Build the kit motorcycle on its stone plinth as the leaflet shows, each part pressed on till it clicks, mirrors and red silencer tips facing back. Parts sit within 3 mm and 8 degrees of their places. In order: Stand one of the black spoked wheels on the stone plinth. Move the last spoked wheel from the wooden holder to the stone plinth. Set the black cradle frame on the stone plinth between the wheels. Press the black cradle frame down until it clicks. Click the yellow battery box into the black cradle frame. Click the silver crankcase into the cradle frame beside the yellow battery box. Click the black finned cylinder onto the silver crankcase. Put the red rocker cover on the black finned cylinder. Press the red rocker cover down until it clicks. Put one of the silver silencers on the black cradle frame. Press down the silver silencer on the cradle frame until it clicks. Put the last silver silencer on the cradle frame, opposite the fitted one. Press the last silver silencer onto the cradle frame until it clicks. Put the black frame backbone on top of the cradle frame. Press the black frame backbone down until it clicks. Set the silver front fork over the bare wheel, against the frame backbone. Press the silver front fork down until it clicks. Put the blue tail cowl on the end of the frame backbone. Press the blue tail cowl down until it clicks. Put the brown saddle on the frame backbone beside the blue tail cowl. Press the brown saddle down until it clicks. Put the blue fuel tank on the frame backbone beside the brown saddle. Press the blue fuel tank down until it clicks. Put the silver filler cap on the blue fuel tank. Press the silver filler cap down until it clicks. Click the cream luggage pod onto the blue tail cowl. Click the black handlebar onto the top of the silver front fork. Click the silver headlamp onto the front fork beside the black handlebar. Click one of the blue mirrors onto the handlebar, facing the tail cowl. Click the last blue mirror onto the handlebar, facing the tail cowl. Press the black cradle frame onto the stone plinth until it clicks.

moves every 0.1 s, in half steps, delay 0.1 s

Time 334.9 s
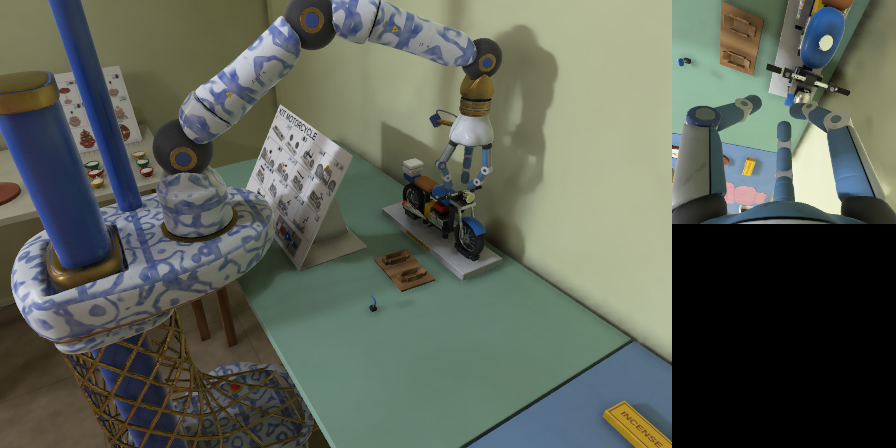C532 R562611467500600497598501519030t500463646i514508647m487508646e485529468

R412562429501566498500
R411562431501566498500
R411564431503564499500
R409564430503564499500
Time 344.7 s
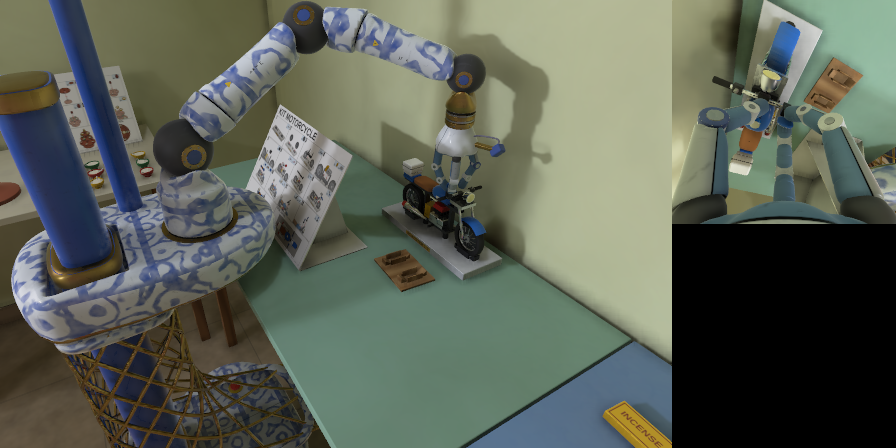C532 R559617476501600507406503465015t500472646i508504645m492505647e481535489

Ri498500500
hold
Rm504499498
R498500499
R498504499
R500504500
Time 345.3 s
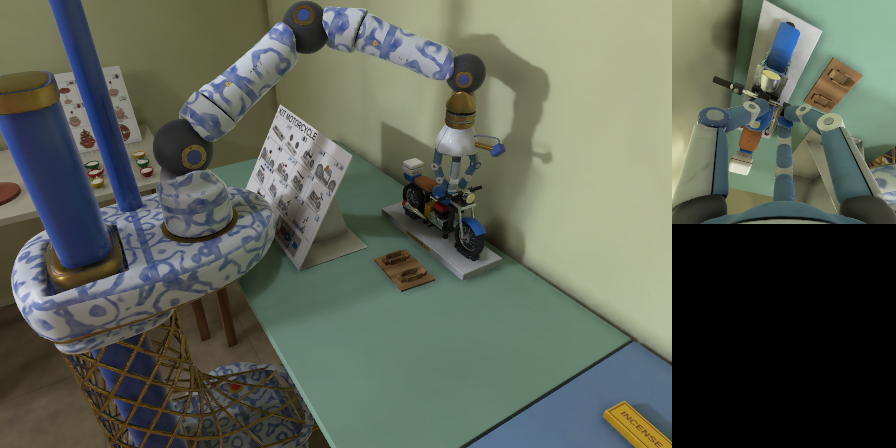C532 R559617476501600507406503465015t500472646i508504646m492505647e481535489

R500504500
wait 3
Ri503502500m497502500
hold
hold
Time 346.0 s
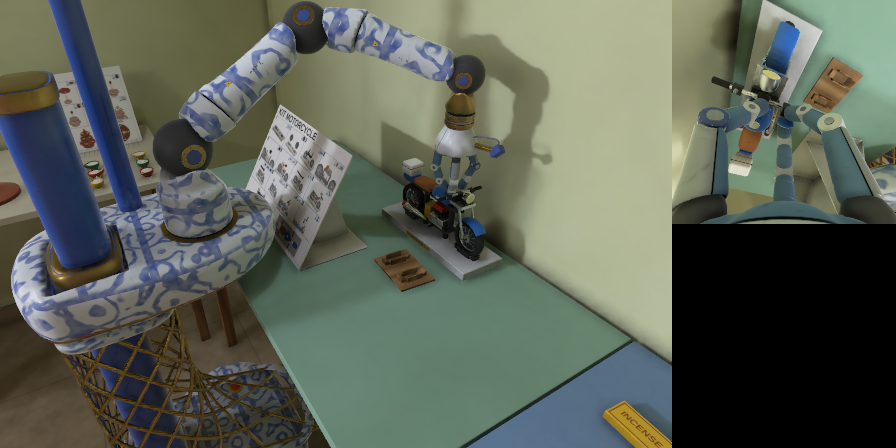C532 R559617476501600507406503465016t500472646i509505646m492505646e481535489

Ri503502500m497502500
Rm497502500
Ri503501500m497502500
Ri503501500m496502500
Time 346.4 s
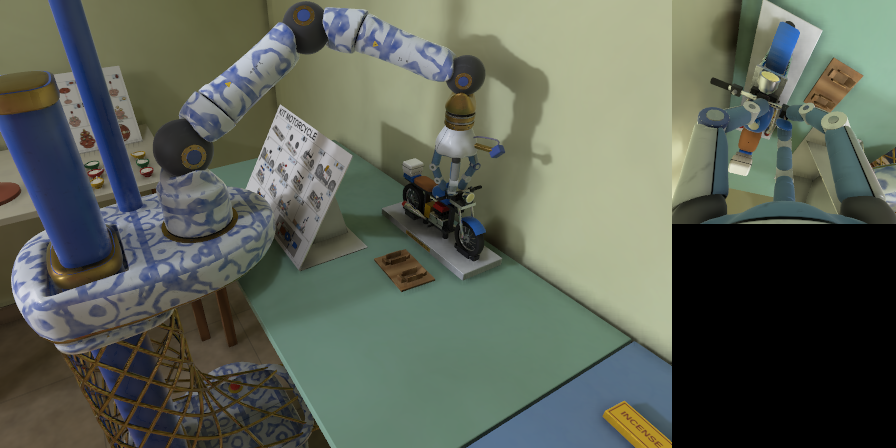C532 R559617476501600507406503465021t500472646i511506645m488508646e481535489

Ri504502500m496502500
Ri504503501
hold
Ri502502501
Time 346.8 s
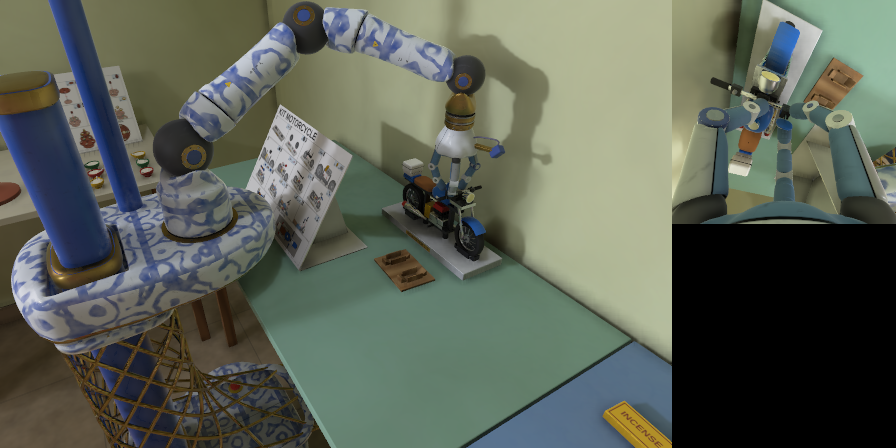C532 R559618476501600507406503465026t500472646i515508646m485510646e481535489

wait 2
R501494498
R501484498
R500468500
R497452501
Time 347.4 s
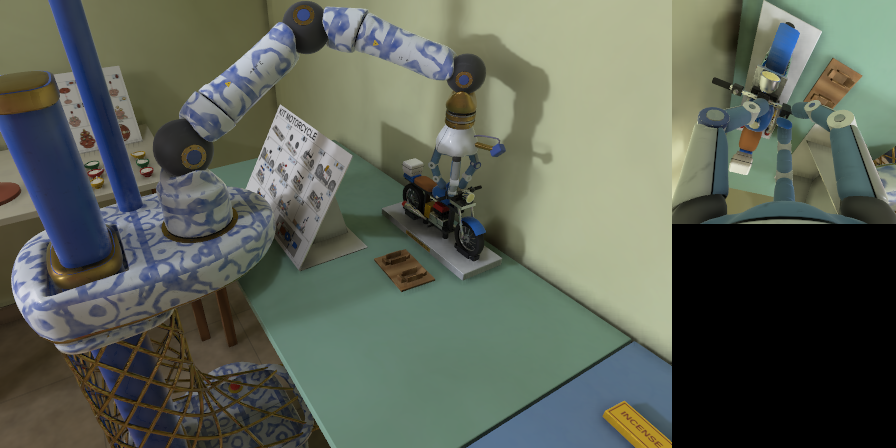C532 R559615475501600506406503465028t500472646i516509646m484510646e481534489

R491440505500492500500
R481438511500482500500
R464450520499462497500
R443470531499442497500
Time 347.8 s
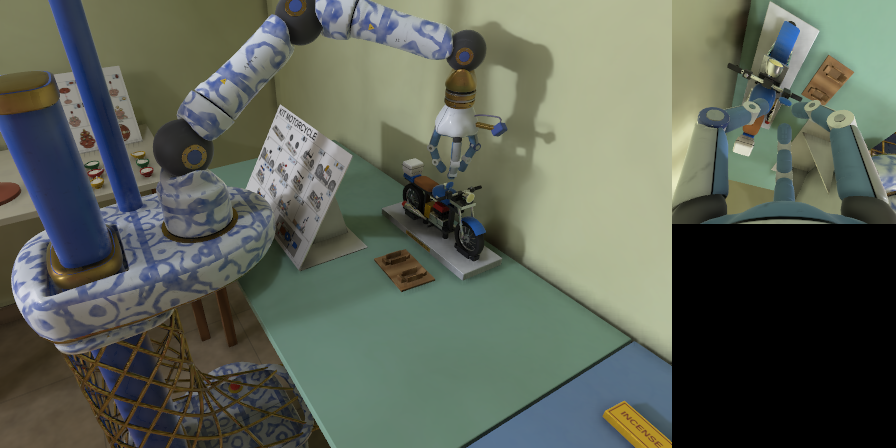C532 R557605476501600507409504460028t500472646i516509646m484510646e477529488

R425496542497424496500
R412514549497412496500e425448509
R406514553497408496500e422448501
R404504552497406496500
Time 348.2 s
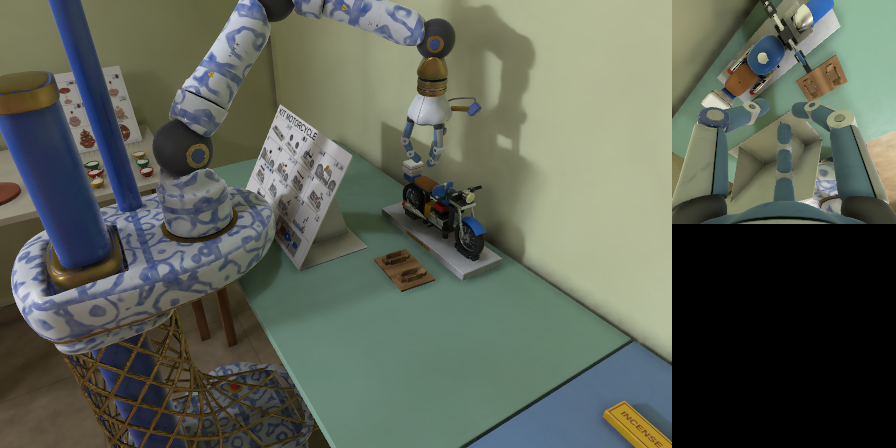C532 R542603485502600506441506420028t500472646i516509646m484510646e464518489

R404484552497406496500
R405464550499406497500
R405446550498406499500
R407436551496406498500
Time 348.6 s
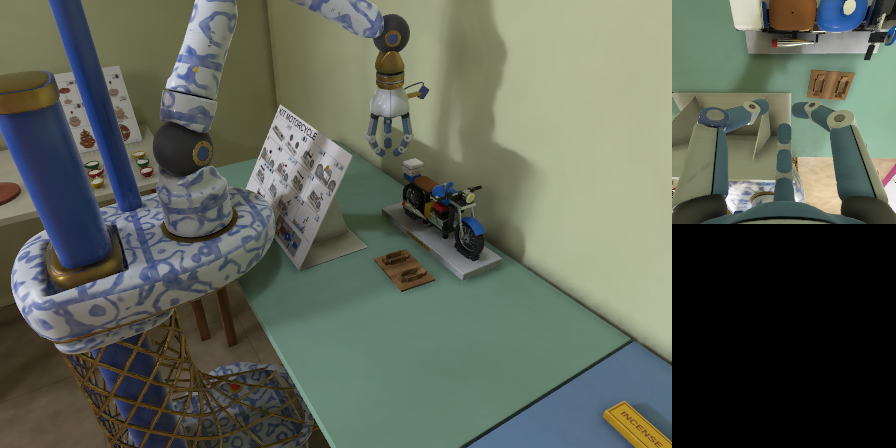C532 R522600495502600506505506400028t500472646i516509646m484510646e446506483

R406440553497406496500
R406450553499406497500
R407464551498406499500
R407478551496406498500
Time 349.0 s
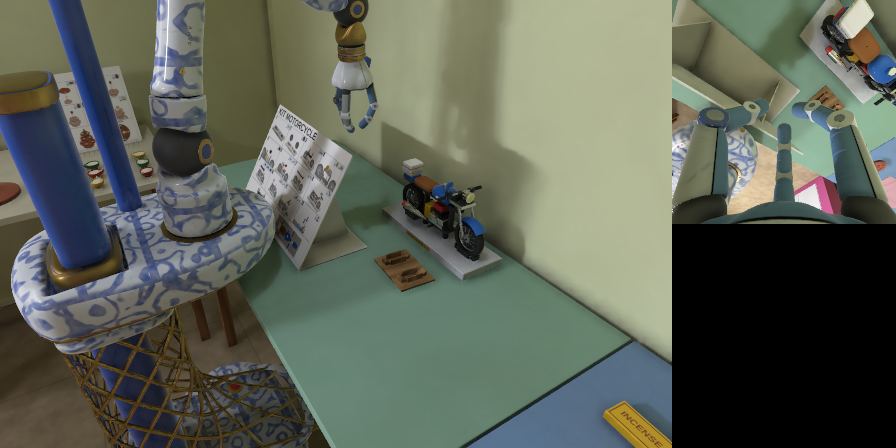C532 R500587507502600505573502432028t500472646i516510646m484510646e431498465

R406490553496406498500
R406496553498406499500
R406498553498406499500
R407502551498406499500
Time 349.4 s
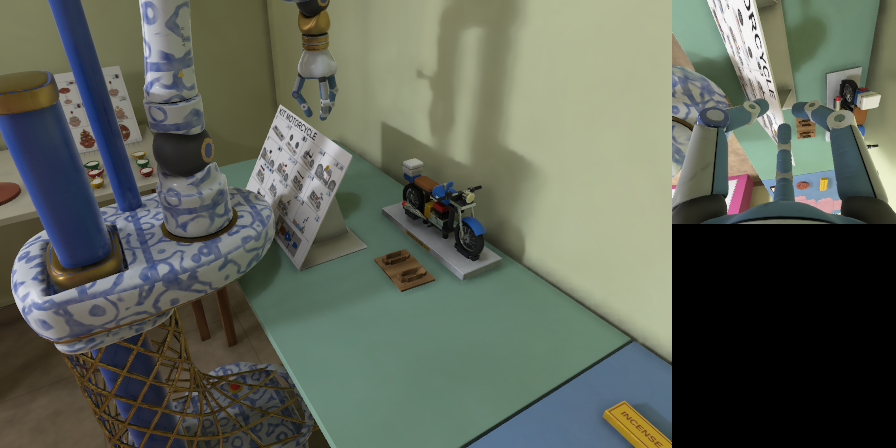C532 R480586518502600504600499495028t500472646i516510646m484510646e426497458

R404510552498408499500
R404522552498408499500
R406538553498406499500
R406552553498406499500
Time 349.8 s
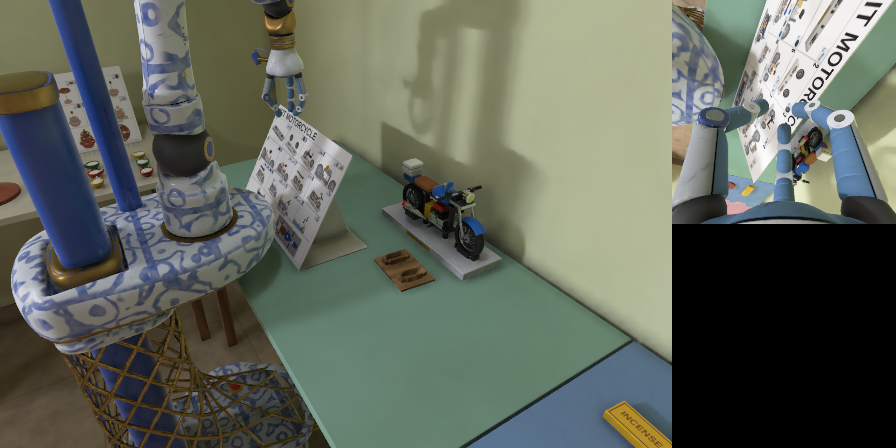C532 R462588527501600503586497552028t500472646i516510646m484510646e425497458

R406564553500406500500
R406570553500406500500
R407574551500406500500
R406576553500406500500e476518575
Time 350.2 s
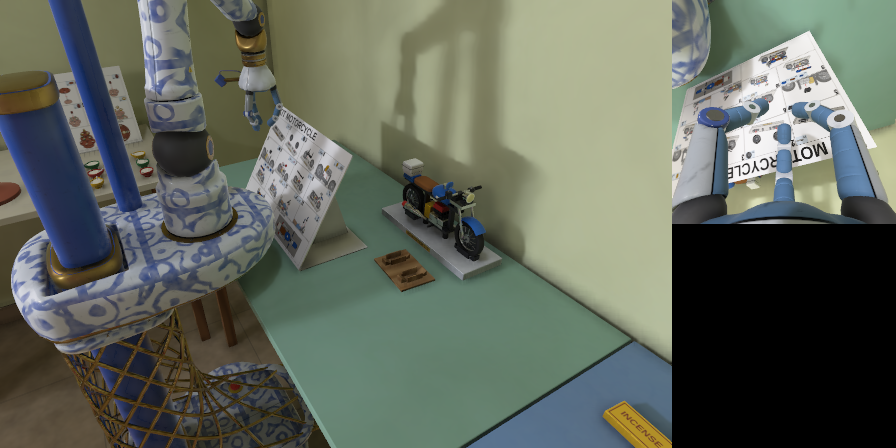C532 R442601538501600502533497594028t500472646i516510646m484510646e423498468

R406576553500406500500
R406576553500408500500
R409578552500408500500
R411580553500410500500
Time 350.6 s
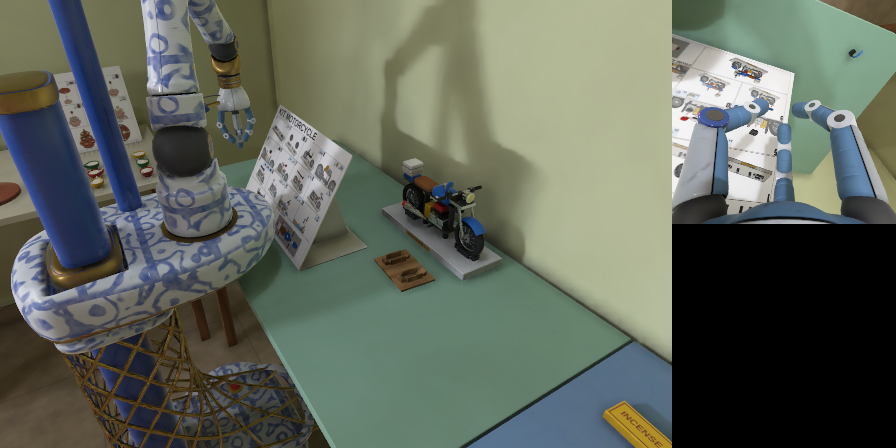C532 R420619550500600501458499591028t500472646i516510646m484510646e417505489

R412584551502412501500
R414584550502414501500
R420578548502418501500
R423572545502422501500
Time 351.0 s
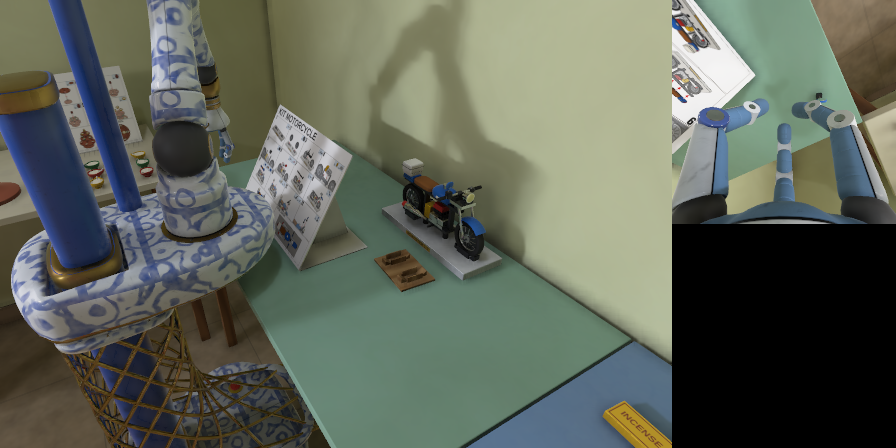C532 R402636560500600501412500547028t500472646i516510646m484510646e412516507

R436558538502436501500
R453544529502452501500
R473530516502472501500
R489518508502488501500
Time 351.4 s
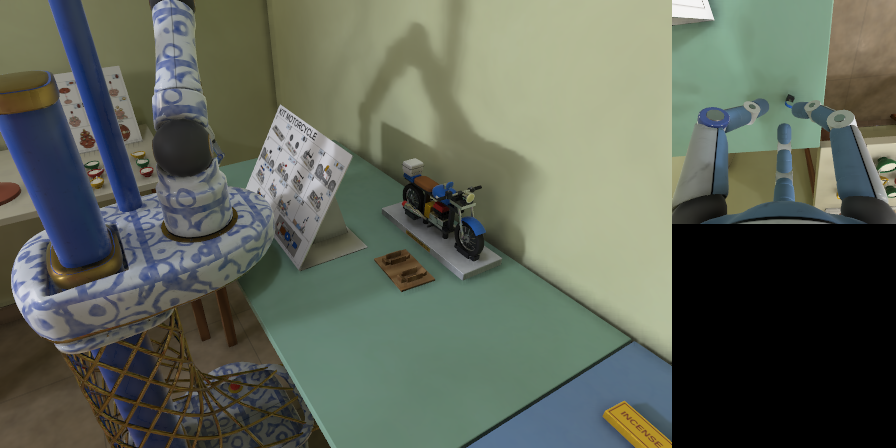C532 R389647567500600501400500506028t500472646i516510646m484510646e409525516

R496508503502496501500
hold
hold
hold
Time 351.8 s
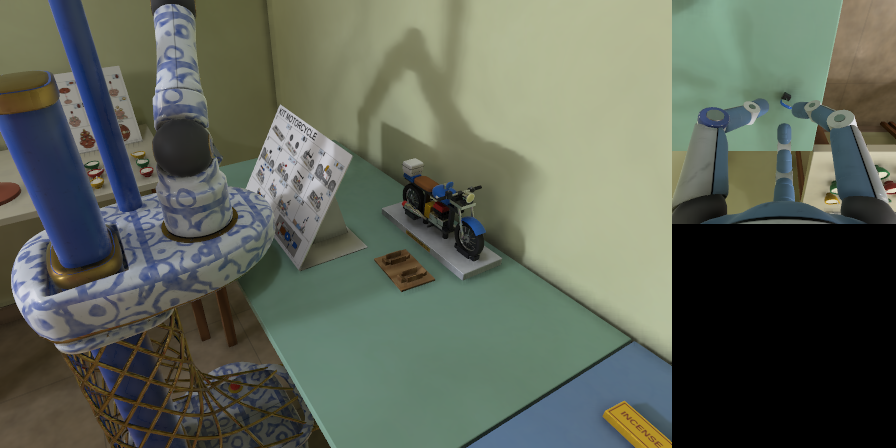C532 R388649568500600501400500503028t500472646i516510646m484510646e409526516

R503508499
R504520497497500501500
R503534499
R503542499
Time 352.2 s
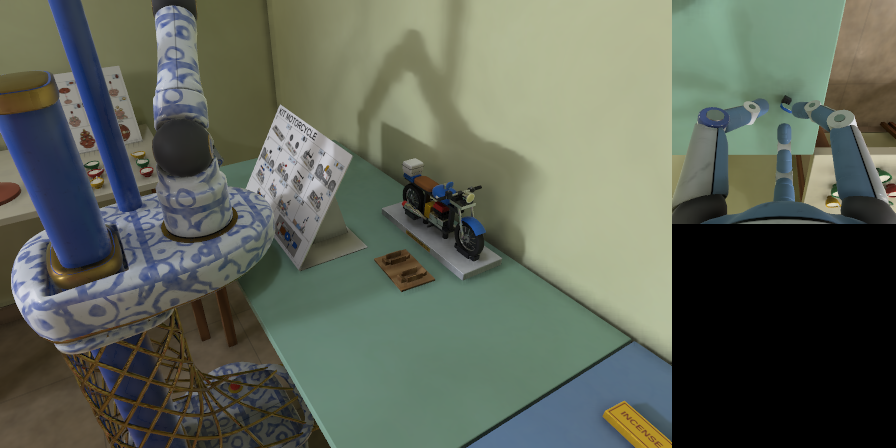C532 R389653568499600500400499503028t500472646i516510646m484510646e409529518

R501536498e487520514
R501522498
hold
hold
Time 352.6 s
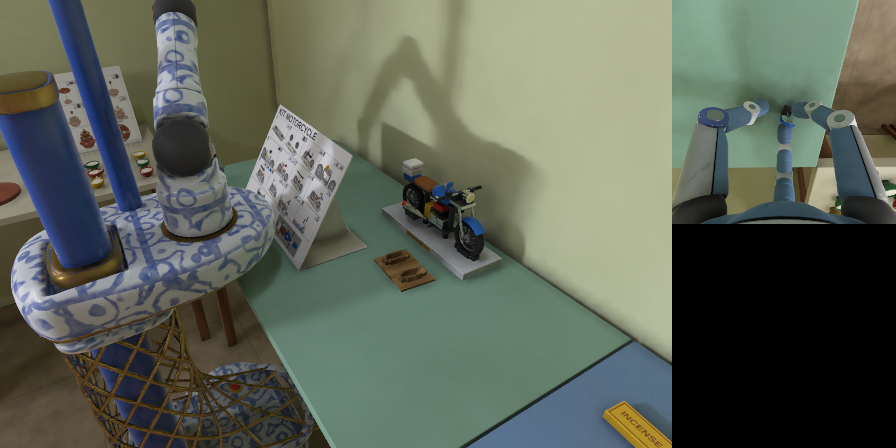C532 R389658568499600500400499503028t500472646i516510646m484510646e408532520

R500500500
hold
Ri497498500m503498500
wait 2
Ri497498500m503498500
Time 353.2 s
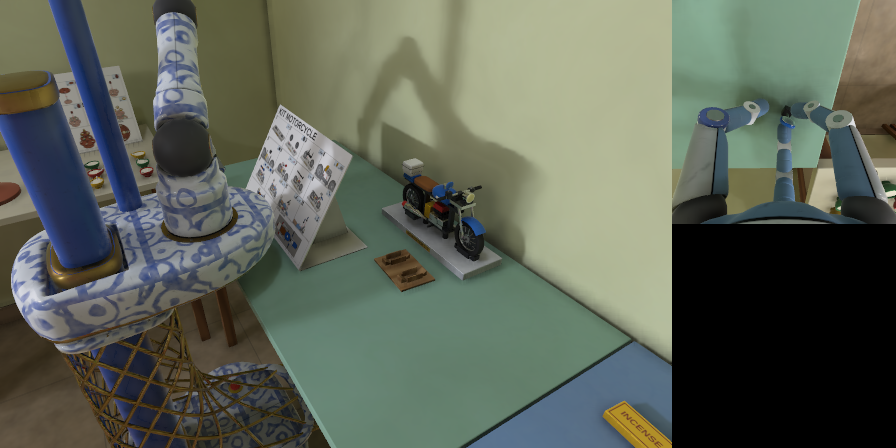C532 R389658568499600500400499503025t500472646i514508646m486508646e408532520

Ri497498500m503498500
Ri497498500m503498500
Ri497498500m503498500
Ri497498500m503498500
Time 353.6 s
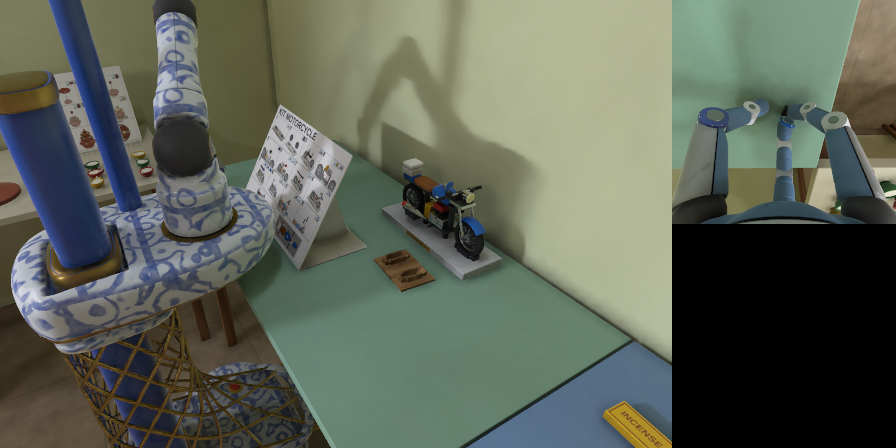C532 R389658568499600500400499503020t500472646i511506646m489506646e408532520

Ri496498500m503498500
Ri496498499m504498499
Ri496498499m504498499
Ri494497498m505497498
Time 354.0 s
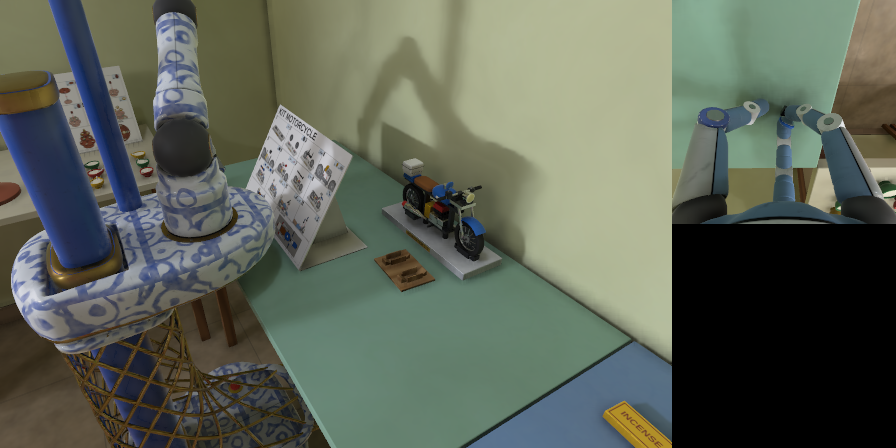C532 R389658568499600500400499503015t500472646i508504647m492505646e408532520

hold
R500498500i493498496m506498497
R500488500i492499496m507499497
R503474499500502500500i491501496m509500496
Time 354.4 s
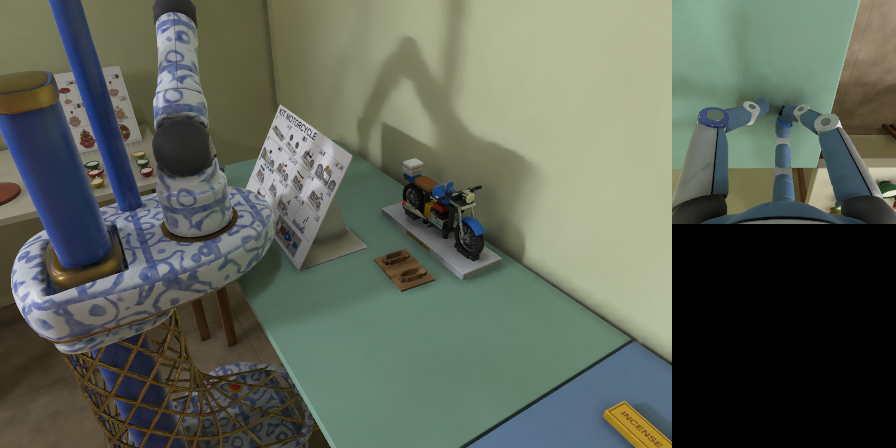C532 R389658568499600500400499503013t500472646i507503646m492503646e408532520

R510454494500504500500i491501496m509501496
R521432488500508500500
R541414479500516500500
R561406469500524500500
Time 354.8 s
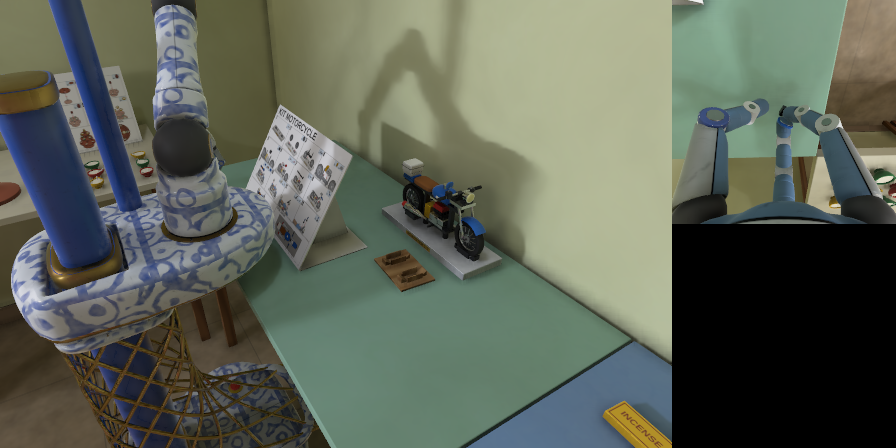C532 R392647566499600501400499507014t500472646i507504646m492504646e412522513

R578406462500532500500
R587406457500536500500
R592408455498538499500
R594408456498538499500
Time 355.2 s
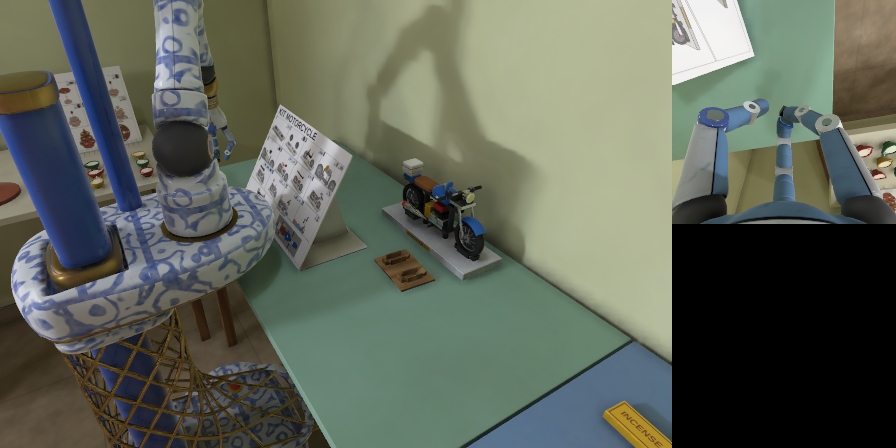C532 R408627558499600502405499530014t500472646i507504646m492504646e420508495

R594410456497540501500
R597412455497540501500
R597416455498540499500
R597416453498542499500
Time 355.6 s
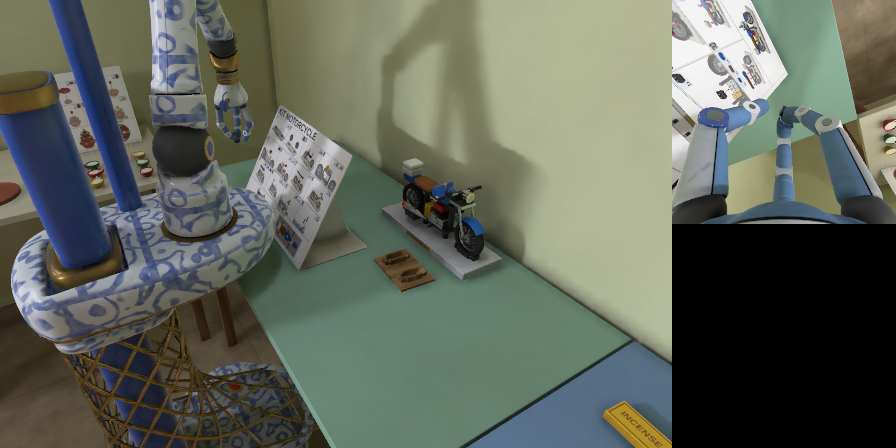C532 R428608549499600502417498555014t500472646i507504646m492504646e424500478

R597416453498542499500
R599418454497542501500
R605428452497542501500
R608440449498544499500
